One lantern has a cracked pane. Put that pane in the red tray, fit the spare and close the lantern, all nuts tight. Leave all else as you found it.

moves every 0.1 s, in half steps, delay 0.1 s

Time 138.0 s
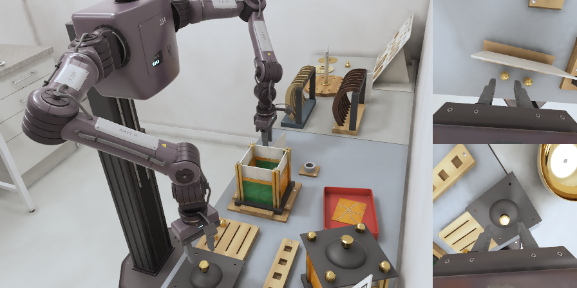C531 R467693430500600500418500443050e406582425 L524708578500600500458500409036e519590635

hold
L499500504
L500500504
hold
hold
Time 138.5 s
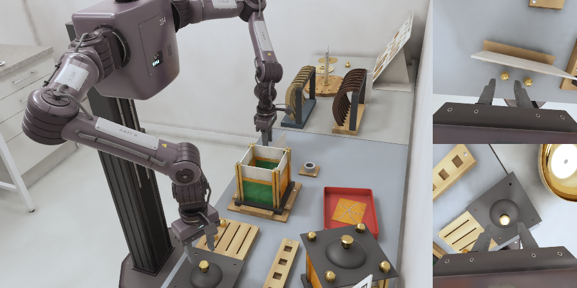C531 R467693430500600500418500442050e406581425 L524708578500600500458500409036e519590635

hold
R500526500
R498552499
R497556501
R499546502
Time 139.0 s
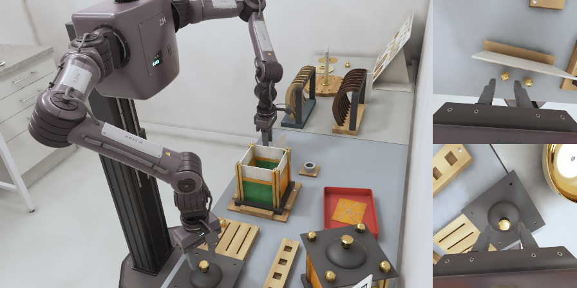C531 R467701430500600500418500442050e409584425 L524708578500600500458500409036e519590635

R497526501
hold
hold
R499498502501500498460
R499498502500500500460
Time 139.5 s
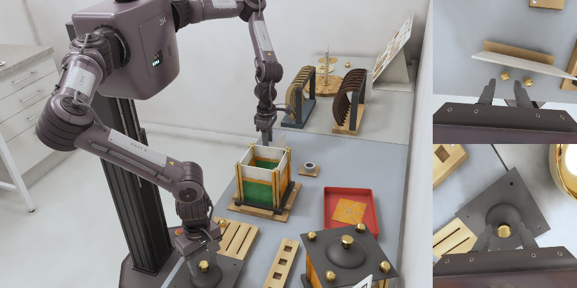C531 R467706430500600500418500442050e411586425 L524708578500600500458500409036e519590635

R497498501500500500460
R500498500500500500460
R499498502500500500466
hold
hold
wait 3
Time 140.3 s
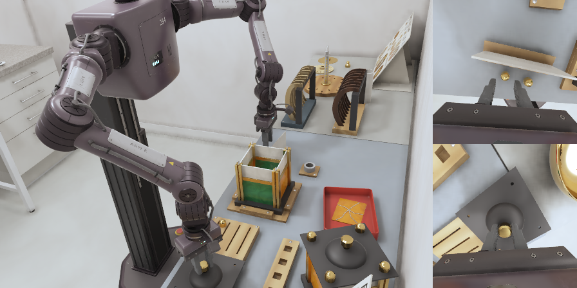C531 R467706430500600500418500442026e411586425 L524708578500600500458500409036e519590635

hold
hold
R499498504
R500498504
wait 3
R499470502
R499438502
R499410502
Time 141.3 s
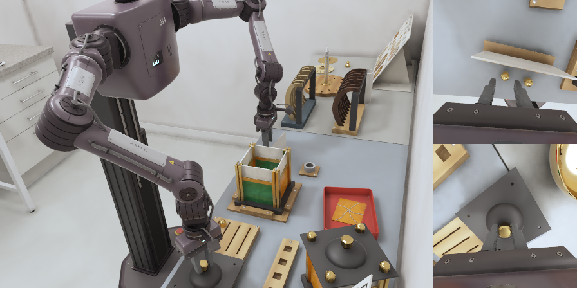C531 R467704430500600501418500442026e410585425 L524708578500600500458500409036e518590635

R499390504
R503384510e472468500 Le501502496
R512388519e487472500
R526398538e513476500
R538414557e537474499 L499500502
